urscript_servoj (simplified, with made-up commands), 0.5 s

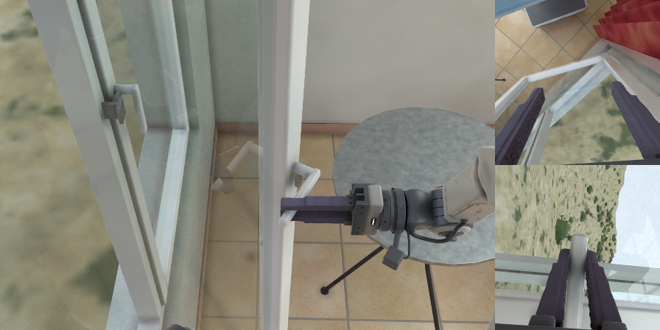R joints 55 16 140 97 87 -67, 653 -300 1344, 89 46 -1, 0 1 100, 18. L joints -16 -8 85 0 104 3, 532 113 1482, 0 0 -100, 22 98 0, 80. Torso joints 893. Camera 427 197 2082, 33 -56 -76, -87 -49 -2
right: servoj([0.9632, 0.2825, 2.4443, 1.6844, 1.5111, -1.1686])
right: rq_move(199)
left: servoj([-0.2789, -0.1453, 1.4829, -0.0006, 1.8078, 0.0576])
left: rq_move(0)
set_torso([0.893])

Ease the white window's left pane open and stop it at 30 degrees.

right: servoj([0.9903, 0.2565, 2.4812, 1.6741, 1.5170, -1.1785])
right: rq_move(255)
left: servoj([-0.2777, -0.1474, 1.4861, -0.0004, 1.8059, 0.0563])
